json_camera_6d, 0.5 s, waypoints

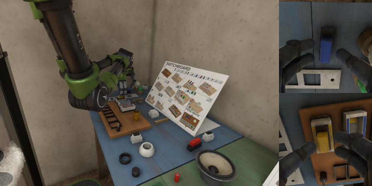R -111 3 880, -2 95 32, 41 30 -86, 24, tips 0 -21 145, 12 20 146, -12 20 147. L -87 -51 1113, -3 93 36, 92 -11 36, 29, tips 0 23 145, 12 -22 147, -12 -23 147. Base. Camera 1226, 3 -93 -36
{"right": {"position": [-0.111, 0.003, 0.880], "rotation": [0.910, -0.115, 0.399, 0.415, 0.301, -0.859], "gripper": 0.024, "thumb": [0.000, -0.021, 0.145], "index": [0.012, 0.020, 0.146], "middle": [-0.012, 0.020, 0.147]}, "left": {"position": [-0.087, -0.051, 1.113], "rotation": [-0.379, -0.342, 0.860, 0.925, -0.112, 0.363], "gripper": 0.029, "thumb": [0.000, 0.023, 0.145], "index": [0.012, -0.022, 0.147], "middle": [-0.012, -0.023, 0.147]}, "base": [0.000, 0.000, 0.000]}

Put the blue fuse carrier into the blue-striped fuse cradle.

{"right": {"position": [-0.043, 0.015, 0.806], "rotation": [0.900, -0.171, 0.401, 0.436, 0.309, -0.846], "gripper": 0.029, "thumb": [0.000, -0.023, 0.145], "index": [0.012, 0.022, 0.146], "middle": [-0.012, 0.023, 0.147]}, "left": {"position": [-0.089, -0.042, 1.116], "rotation": [-0.380, -0.342, 0.859, 0.925, -0.113, 0.364], "gripper": 0.012, "thumb": [0.000, 0.016, 0.145], "index": [0.012, -0.013, 0.147], "middle": [-0.012, -0.013, 0.146]}, "base": [0.000, 0.000, 0.000]}
